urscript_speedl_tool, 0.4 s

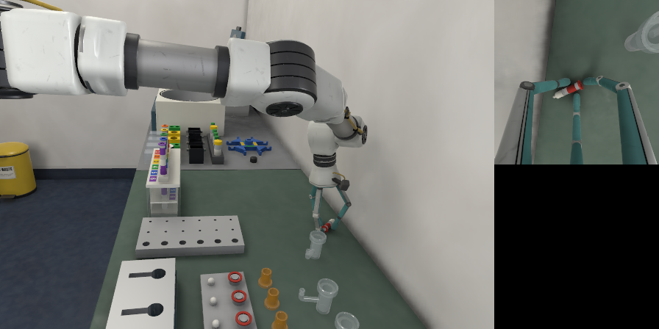R 271 527 785, 18 98 -2, -98 18 9, 32, tips 0 -22 199, 19 11 199, -19 11 199. Base. Camera 541, 3 40 91, 100 -8 0

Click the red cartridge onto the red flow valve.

speedl(in_tool([0.000, 0.000, 0.000, 0.00, 0.00, 0.00]), a=5)
rq_move(255)
set_thumb([0.000, 0.021, -0.001])
set_index([-0.020, -0.011, 0.000])
set_middle([0.019, -0.010, 0.000])
set_base([0.000, 0.000, 0.000])
